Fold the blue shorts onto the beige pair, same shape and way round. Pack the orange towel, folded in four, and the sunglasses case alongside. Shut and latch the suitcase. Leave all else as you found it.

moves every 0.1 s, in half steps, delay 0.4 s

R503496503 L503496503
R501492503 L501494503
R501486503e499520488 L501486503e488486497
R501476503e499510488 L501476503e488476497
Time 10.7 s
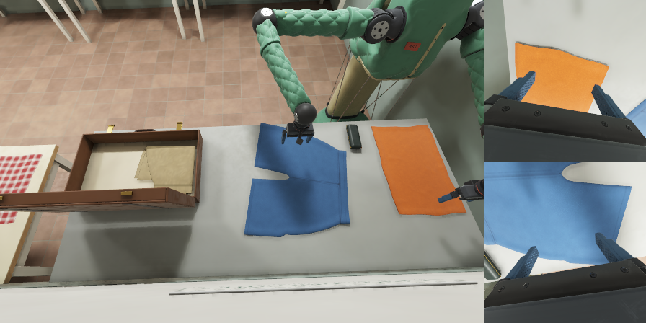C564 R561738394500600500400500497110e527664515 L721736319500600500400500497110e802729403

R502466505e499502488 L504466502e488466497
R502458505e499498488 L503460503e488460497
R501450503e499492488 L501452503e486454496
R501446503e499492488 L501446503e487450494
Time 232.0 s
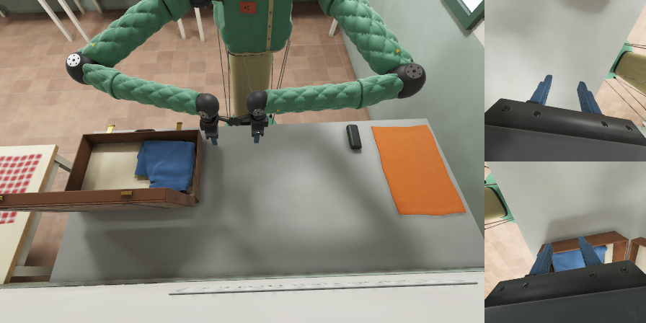C564 R476711385500600501505501400050e358648430 L521711388500600500494500600050e645643402

B497570507
B497566506
B498568506
B498564506
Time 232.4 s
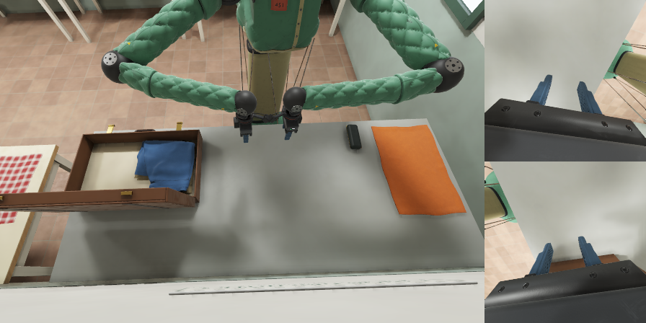C564 R509711388500600501507501400050e391648430 L555711392500600500492500600050e679643409

B497563506
B498560506
B498557505
B498554505
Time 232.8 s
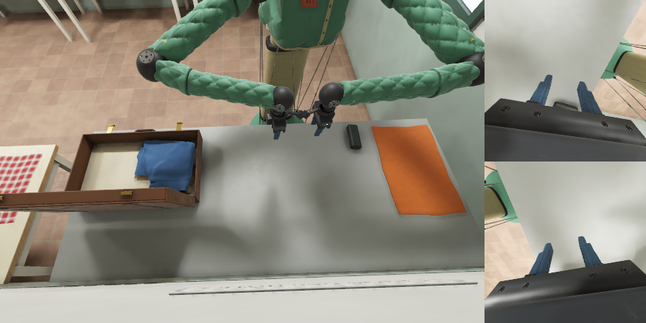C564 R541711392500600501509501400050e422648432 L586711396500600500491500600050e710643415

B498551505
B498548504
B498543504
B499540504
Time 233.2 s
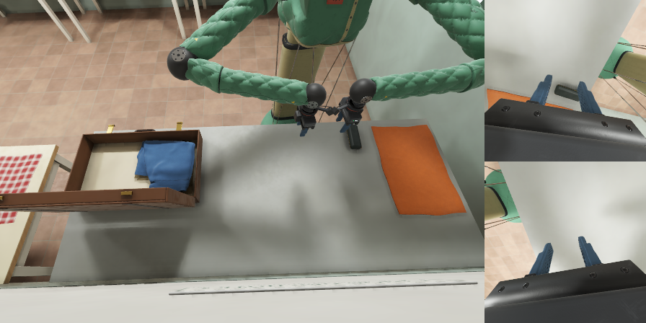C564 R569711395500600501511501401050e449648433 L614711400500600500489500599050e737643421

B499534503
B499530503
B499525502
B499521502
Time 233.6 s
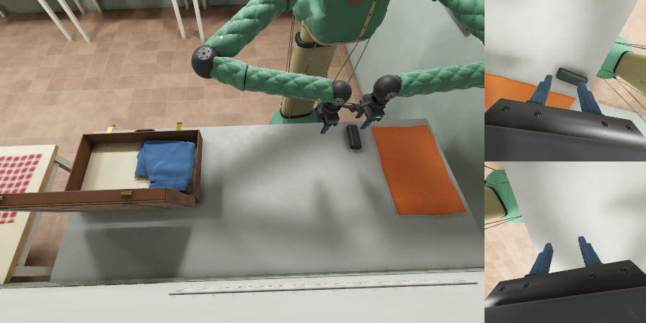C564 R590711398500600501512501401050e470648435 L635711403500600500488500599050e758643426

B499516502
B500511501
B500506500
hold
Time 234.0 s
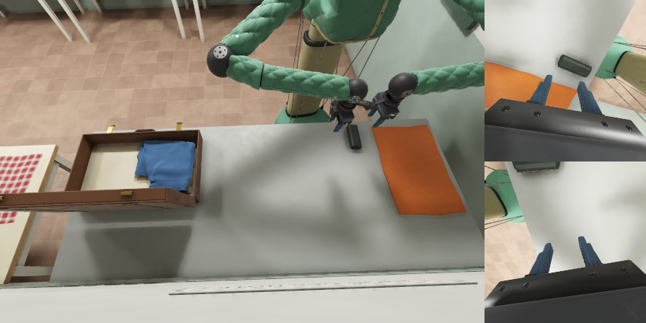C564 R603711400500600501513501401050e482648436 L647711405500600500487500599050e770643429

hold
hold
hold
hold
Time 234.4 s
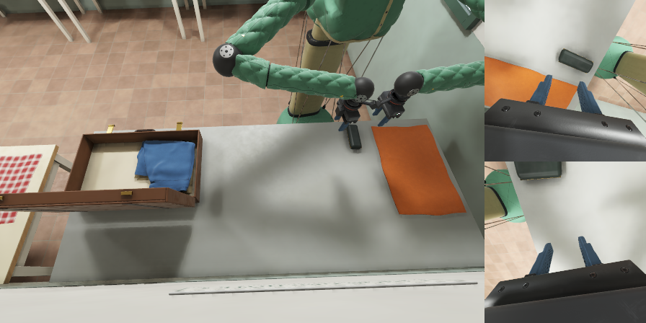C564 R606711400500600501513501401050e485648436 L651711406500600500487500599050e773643430

hold
hold
hold
hold
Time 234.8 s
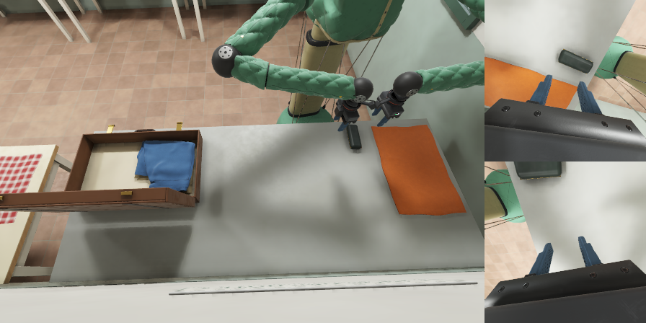C564 R606711400500600501513501401050e485648436 L650711406500600500487500599050e774643430

R507498503500504500500 L504498486500496500500
R518500504500510500500 L508500468500492500500
R531504505500516500500 L513502447500486500500
R541506506500522500500 L517504429500482500500
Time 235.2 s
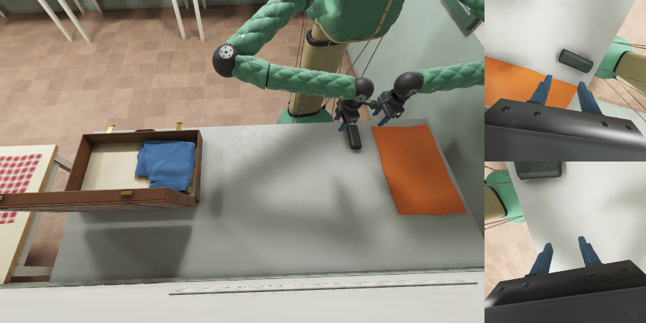C564 R606711400500600501513501401050e485648436 L651711406500600500487500599050e773643430

R551508508499526502500 L521506415500478500500
R555510510499528502497 L525508412497476501497e488500492
R559512511500528500500 L529508412497474501500
R560512512498528499500 L533508414498474499500
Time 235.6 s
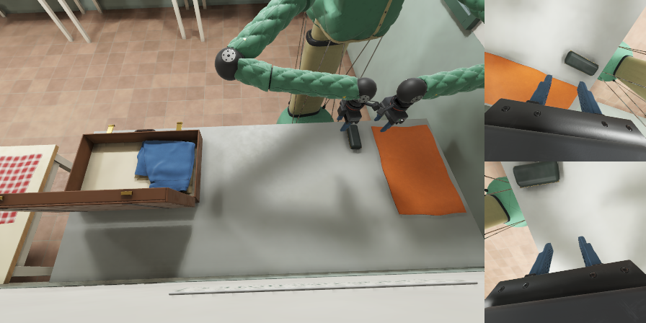C564 R611713401500600501501501400050e490651432 L653712394500600501477500597050e773643430

R564512514498530499500 L535510419500474500500
R563514516500530500500e561530466 L537512424499476502500
R568516515500528500500e563530467 L539512430497476501500
R570516514498528499500 L541512435498474499500
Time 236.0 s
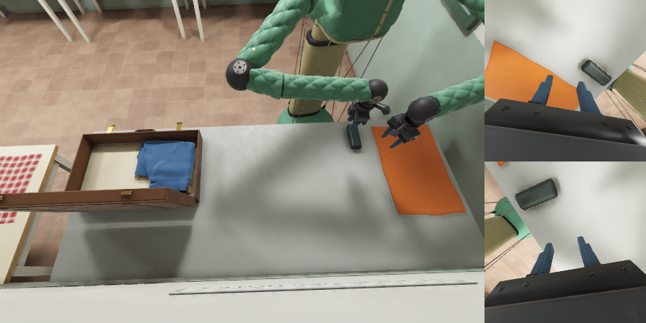C564 R624716402500600500479500402047e500658424 L659715374500600501459500591047e771643429

R572516515498530499500 L544514437498474499500
R572518515500528500497 L546516442498476499497
R579520520500528500500 L555520442498474499497e492512499
R584522523500528500500 L561522444498474499500e492512499
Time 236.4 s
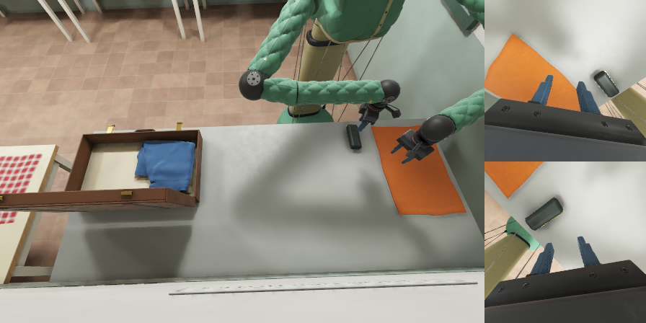C564 R639720405500600500458500409047e514665418 L667718358500600501442499581047e770645429

R586522524500526500500 L566522447500474500500e492514499
R587524526500526500500 L569524450500474500500
R590526525498528499500e592542487 L574526453498472499500
R591528526498528499500e594540492 L575526455497472501500
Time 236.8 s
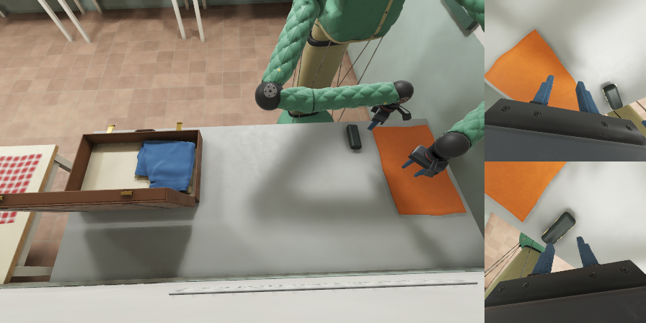C564 R655725408500600500439500421044e530674413 L678723344500600500427500569044e771647429

R591528528500528500500e593542498 L576526460497474501500
R589528527500528500500e593542503 L576528464498474499500
R587528526498526499500e590540506 L572530471500474500500
R585528526498526499500e588538509 L568528476500476500500
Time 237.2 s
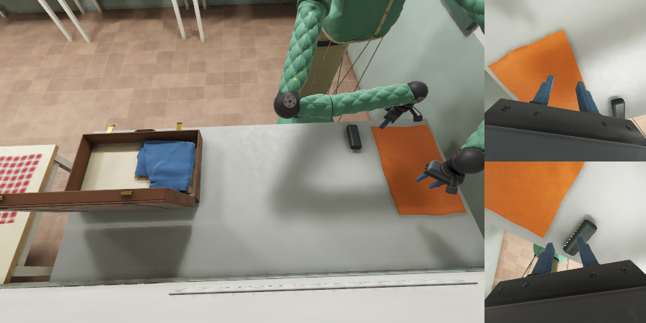C564 R675731413500600500424500435044e550683410 L694730333500600500415499552044e772649431

R586528524499524497500e588536514 L565526479498478499500
R582528522501522498500e585532517 L560526483498482499500
R580528523500520500500e582528518 L559528487499484497500
R581528524498518499500e584526518 L561530486501484498500
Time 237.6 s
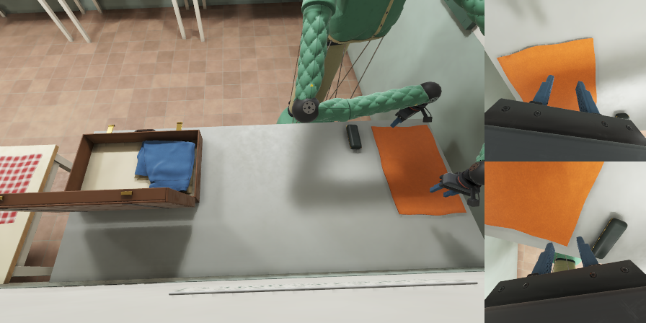C564 R695738419499600500412499452044e570692411 L711737326499600501406499535044e774652433

R581528524499518497500e584524523 L563530487500486500500
R579528520499518497500e581522526 L560530490498486499500
R580528521498518499500e584520527 L559530492498484499500
R580530523500520500500e585520530 L558532493500484500500
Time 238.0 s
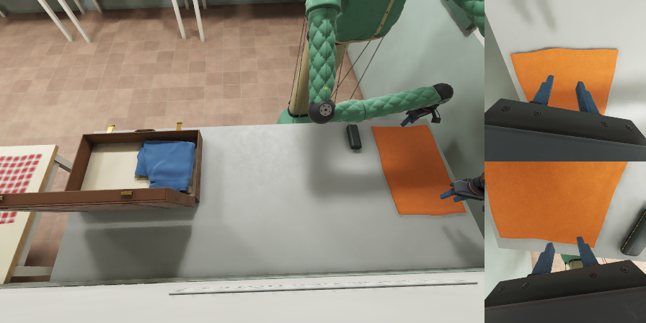C564 R714745424499600500406499467044e589698415 L725744322500600501402500522044e775655434

R581530524500520500500e584516532 L560530494500486500500
R578530522498518499500e581512535 L557530495499486497500
R573528522499516497500e576510535 L554528498499486497500
R564524518499514497500 L547526499498488499500
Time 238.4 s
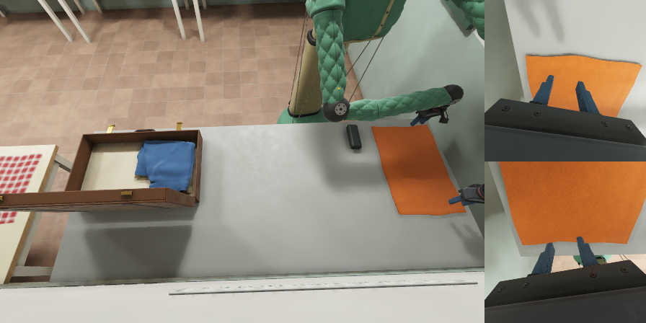C564 R732752428499600500402499481044e607703421 L739752319499600501401499510044e775659436

R547516513498512499500 L535518501498492499500
R530510511498508499500 L523510504500494500500
R513504506 L510502502
hold
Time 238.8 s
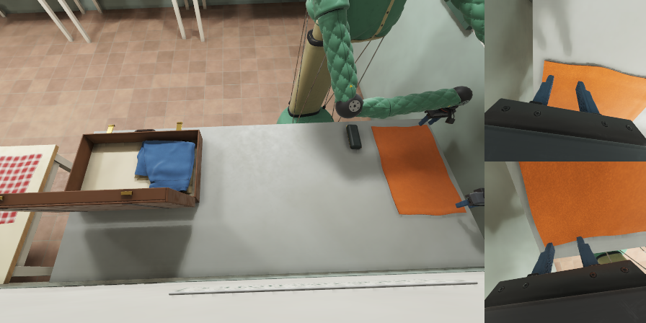C564 R749759432499600500400499494044e623706428 L751759318500600500400500500044e775662437

R497496501
hold
R499498502
R499502502 L498498504
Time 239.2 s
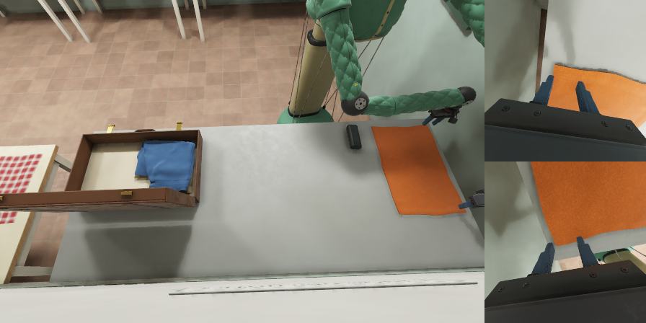C564 R753761433500600500400500497044e627706430 L755761318499600500400499497044e775663437

R497506503 L497504503
R497510503 L497510503
R497514503501500498500 L497512503499500497500
R497518503 L497516503
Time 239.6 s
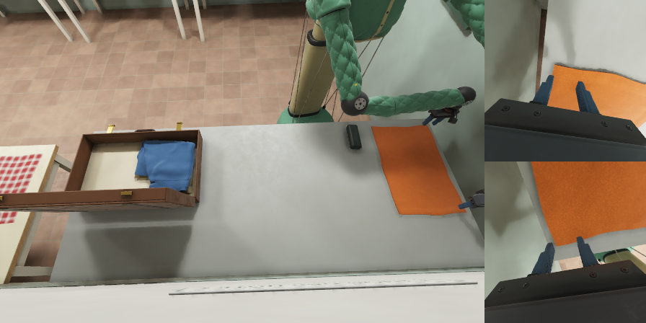C564 R753761433500600500400500497044e627706430 L755761318499600500400499497044e775663437

R495520502 L495518502
R497518503 L497518503
R497516503 L499514502
R497512503 L497508501
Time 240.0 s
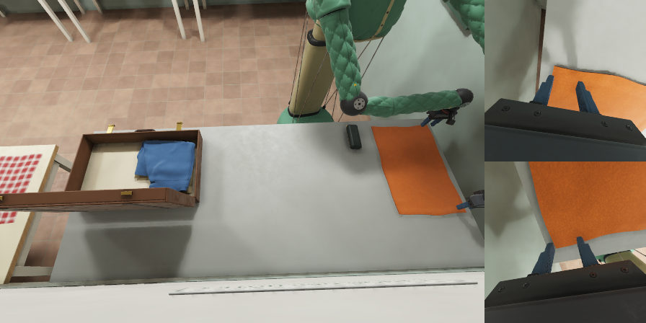C564 R753765433500600500400500497044e626708432 L754765318500600500400500497044e773665437

R497508503 L497504503
hold
hold
hold
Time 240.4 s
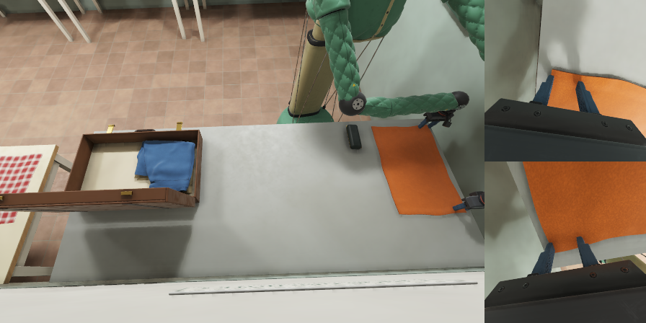C564 R753769434500600500400500497044e626709433 L754769318500600500400500497044e771667436

hold
L497496501500498500500
R497500501 L497498501
R497502501 L497500503
R497502501 L498502504
R497502503500500500494 L498502504500500500494
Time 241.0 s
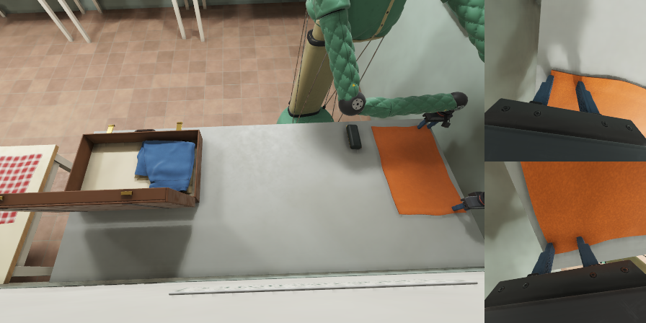C564 R753770434500600500400500497044e626710433 L754770318500600500400500497044e770668436

L497502503
R495502502500500500490 L494502504501500498494
R493502501 L492502503
R493502501500500500496 L492502503500500500496
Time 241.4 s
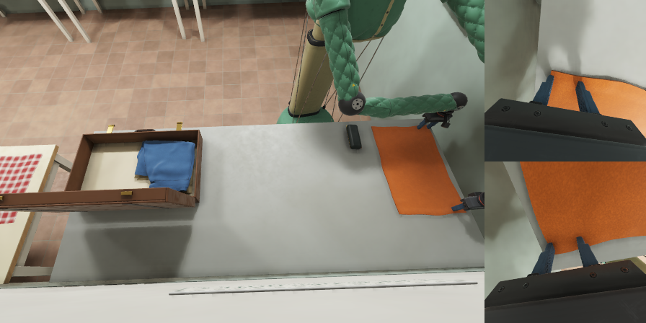C564 R753770434500600500400500497044e626710433 L754770318500600500400500496044e769668436

R493502501 L492502503
R493502501500500500495 L494502504500500500496
R491502500 L492502503
R491502500503500499496 L492502503500500500495
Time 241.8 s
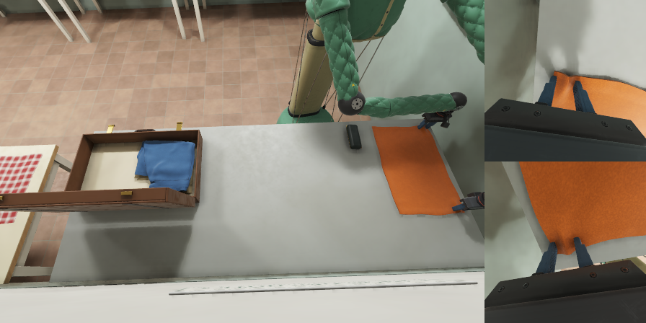C564 R752771434500600500400500497030e625710433 L753770318501600500400501496030e769668436

R493502501 L491502505
R493502501500500500495 L494500504498500499496
R492502503 L492502503
R493502501500500500496 L492502503500500500495
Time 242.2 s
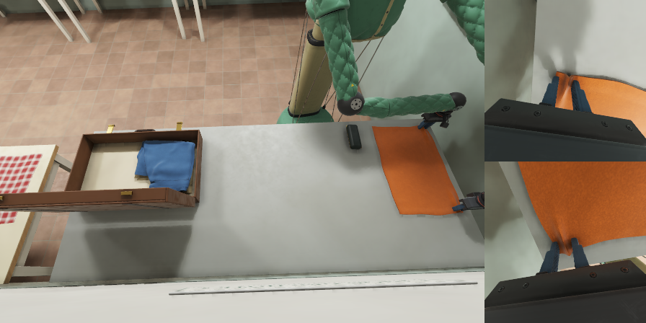C564 R751771434500600500400500497021e624710433 L752771318500600500400500496021e768669436

R493502501 L492500503
R493502501500500500496 L494502504500500500497
R490502502 L492502503
R490502502500500500497 L492500503500500500497
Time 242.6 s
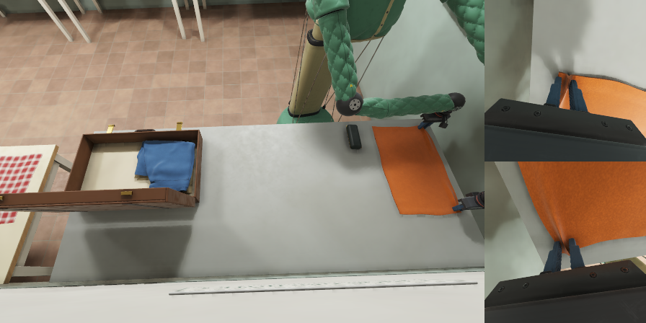C564 R750771434501600501400501497013e623711433 L751771318500600499400500497012e769669436

L491502505
R493502501 L492502503
R491502500 L492502503
R491502500 L492502503
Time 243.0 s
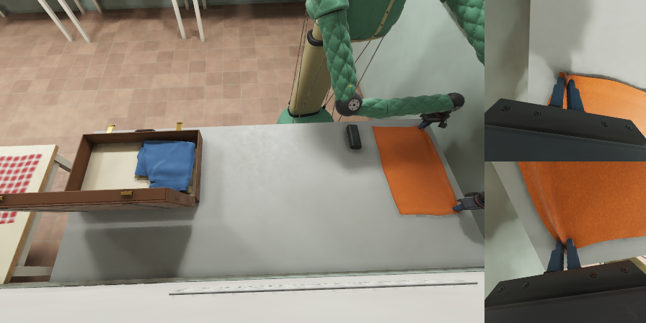C564 R749770434501600501400501497005e622711433 L751771318500600500400500497005e768669436

R493504501499500502490 L494500504500500500490
hold
R497502503 L498502504
R497502503500500500500
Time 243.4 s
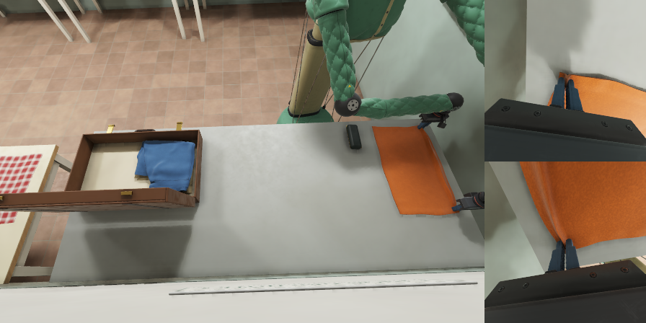C564 R748770434501600501400501497005e621711433 L750771318501600500400500497005e768669435

hold
hold
R493496501501500503500 L494496504
R490488502500500504500 L492488503500500504500
R487478500499500506500 L488478503501500507500
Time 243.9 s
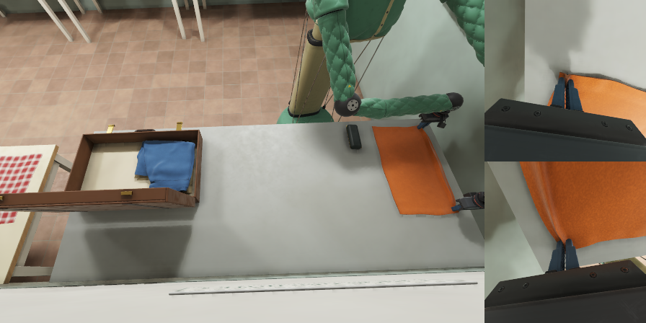C564 R748770434501600500400501497005e621711433 L749771318500600500400500497005e768669435

R484468501499500508500 L483466503500502509500
R479464503499500508500 L477460503499502508500
R474464504499498506500 L474460504499500506500
R471464502 L471462502
R469464501 L469464501
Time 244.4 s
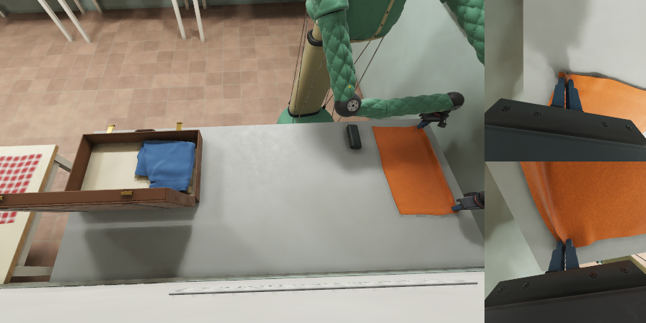C564 R746768433497600500400497497005e621710431 L747768318497600500400497497005e770668436

R467468500 L467466500
R467470500e478492486 L467468500
R467470500501502498500e472492485 L466468502499500497500
R467472500501500494500 L466470502501500494500
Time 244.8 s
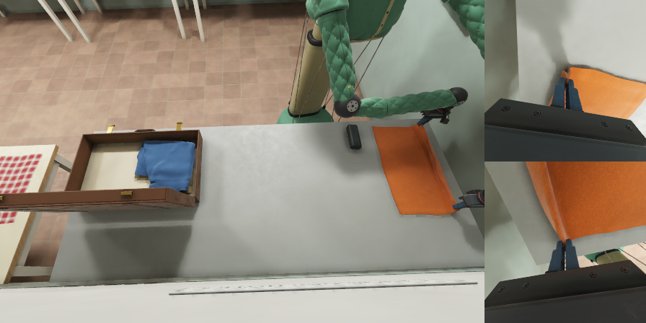C564 R741760434494600500400494496004e617709428 L742760318493600500400493497005e772666437

R466474502501500492500 L466474502501500492500e466488473
R462476502501500492500 L462474502500500491500
R462480502501500489500 L462476500501500489500
R462484500500500487500 L462482502502500486500
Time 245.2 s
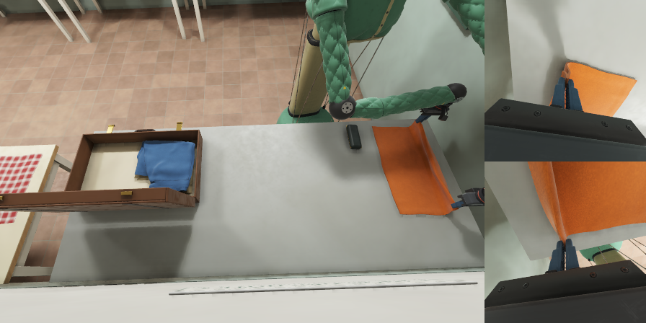C564 R734754433495600500400495497004e609708425 L735754318495600500400495497005e772663435

R462490500500500485500 L462488502501500483500
R462492500501500483500 L462492500499500482500
R462498502502500481500e431510506 L462498502499500482500
R462504502500500480500 L462500502500500480500
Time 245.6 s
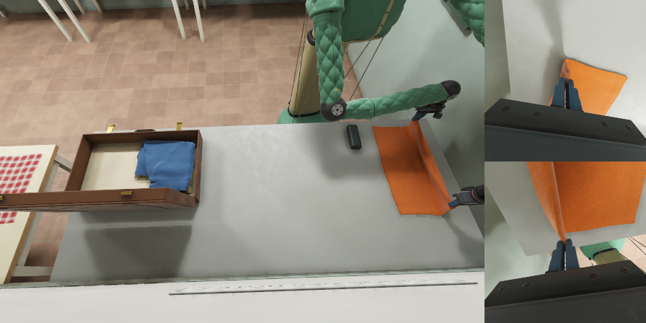C564 R726750433503600500400503497004e598710425 L727750318503600501400503497005e769659432

R462506500500500480500 L462504502500500480500
R462510500501500483500 L462508502499500482500
R464516501501500483500 L466514502501500483500
R466520502500500480500 L469518501502500481500
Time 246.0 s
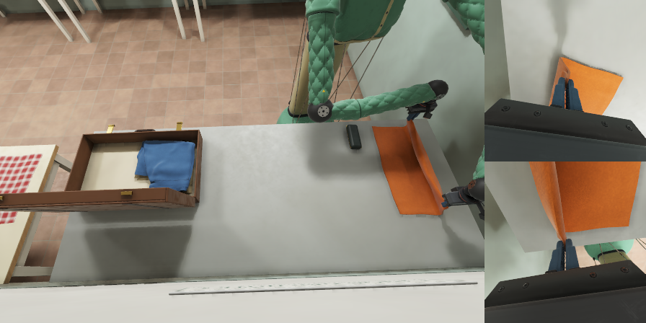C564 R718749433516599501401516497004e583712426 L719749318516599501401516497004e762658427

R469522501499500482500 L466520502499500482500
R470524499501500483500 L468522503499502482500e422516478
R471524502500500485500 L471522502500502485500e420516477
R471524502500500485500 L471522502500500487500
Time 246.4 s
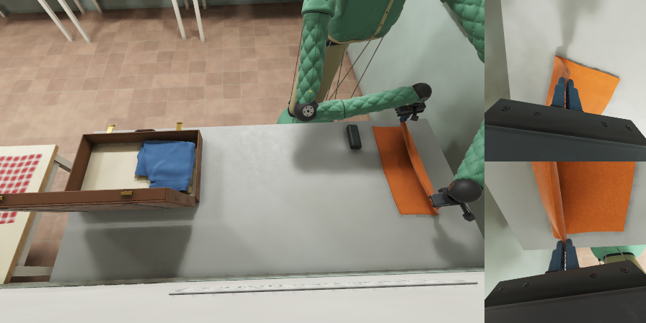C564 R710752433529596501404529497004e568716431 L712752317529596501404529497004e751659423

R472526503500500487500 L472524503500500487500
R473526501501500487500 L472524503500500487500
R475524502501500489500e459500517 L475524502501500489500
R478522501500500491500e466498511 L477522503501500492500
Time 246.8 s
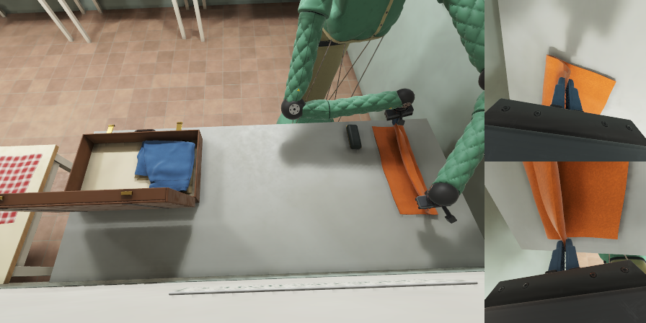C564 R704758433540592501409540497004e555719438 L705758317540592501408540498004e740661420

R483516503501500494500 L483514503501500494500
R489510504500500496500 L489508504
L498502504499500497500
R501500503
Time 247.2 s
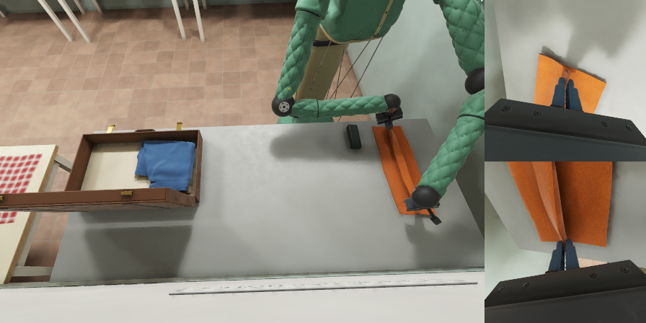C564 R698764433548588502412548497004e545720442 L699764317548588502412548498004e729665419

hold
hold
hold
hold
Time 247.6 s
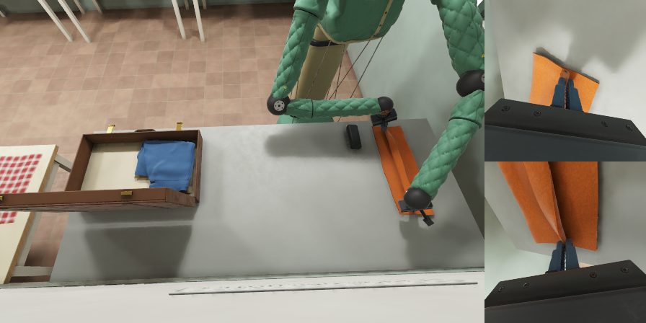C564 R696766433550586502414550497004e543721444 L697766317550587502414550498004e726666418

R504498502
hold
hold
hold
R497498503 L501494503
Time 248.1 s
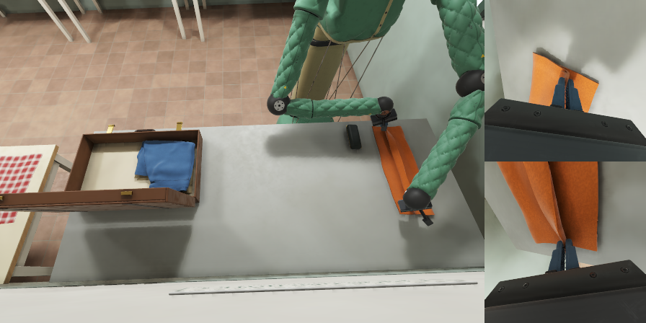C564 R696766433550587502414550497004e543721444 L697766317550587502414550498004e726666418

R490498502500500500510 L498494504497500501510
R488496501499500502508 L497494503499500502508
R490496502500500504527 L498494504500500504532
R495494502500500509500 L497492503499500508500
R495492502499500513538 L497490503499500513538
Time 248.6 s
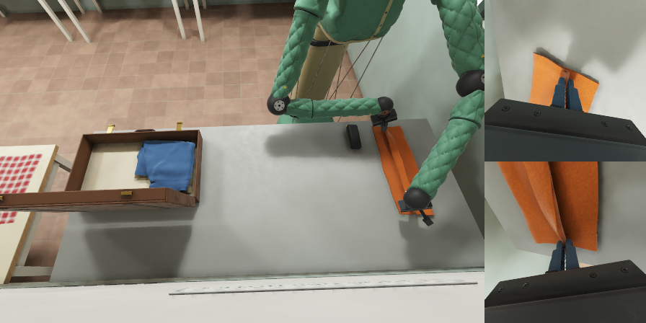C564 R695766433550587502413550497008e542720444 L697766317550587501413550498004e727666418

R492492503498500519500 L492490503500500520500
R486494502499500526500 L488492503499500526500
R479494502499500530500 L477494503497500530500
R471494500498500532500 L473494501498500532500
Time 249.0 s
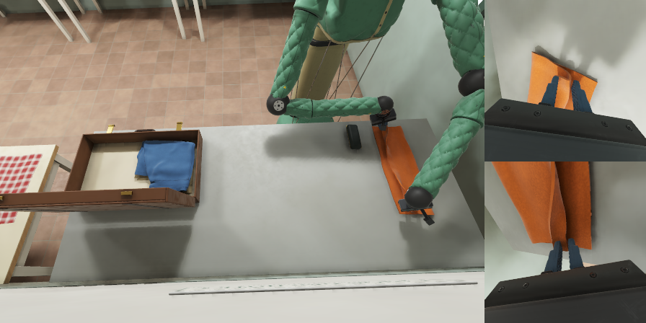C564 R693765432545589501411545497035e543719442 L695765317545589501411545498048e730665419

R467496500499500530500e527476466 L467494500499500530500e496512505
R464492501499500530500 L466490502498500528500
R464488501499500526500 L466484502498500523500
R469484501500500520500 L468482503500500520500
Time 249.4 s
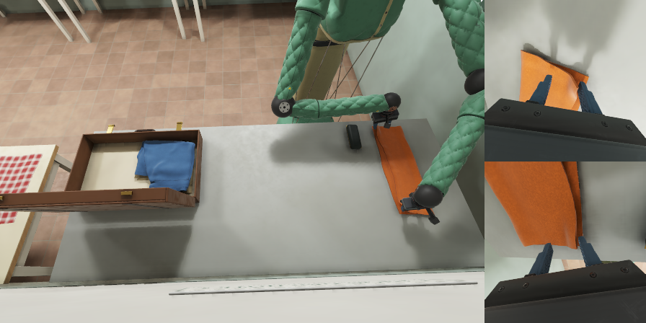C564 R688764432525597501403525497050e549717436 L691764317525597500403525497051e737667421

R473472501500500515500 L471472500499500517500
R478462501500500515500 L477462503500500515500
R484454501 L483454503
R490452502 L488450503
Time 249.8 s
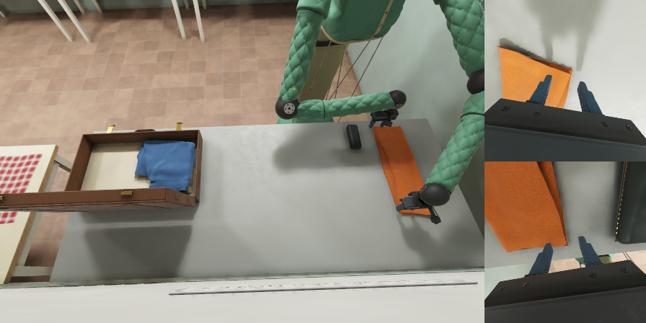C564 R681762432507600500400507497050e552712431 L684762317507600500400507497051e741667423

R495458502 L495456502
R497466503e502484486 L499462502
R499480502 L501478503
hold
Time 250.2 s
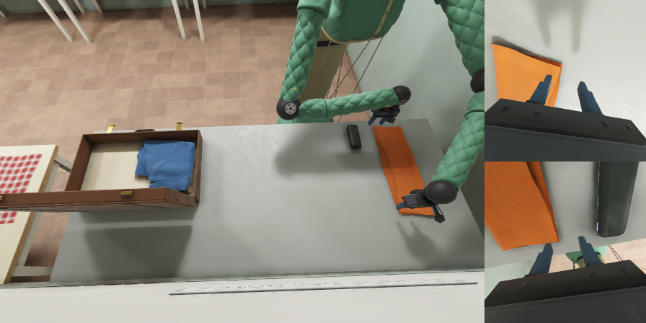C564 R677753432500600500400500497050e552709428 L680753317500600500400500497051e744665423

hold
hold
R499498502 L503496508500504500500
R497496501500500500504 L507496514500510500506
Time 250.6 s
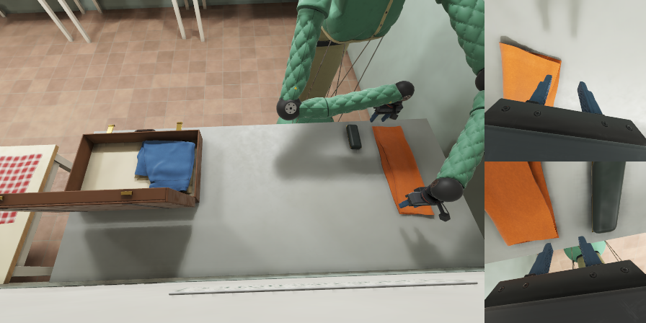C564 R676749432500600500400500497050e552707426 L680749317500600500400500497051e745663422

R493496501 L512498521500516500500e502500501
R491496500500502500508 L515498525500522500511
R488496497 L517496530500528500500
R486498496498502499512 L520496533500530500505
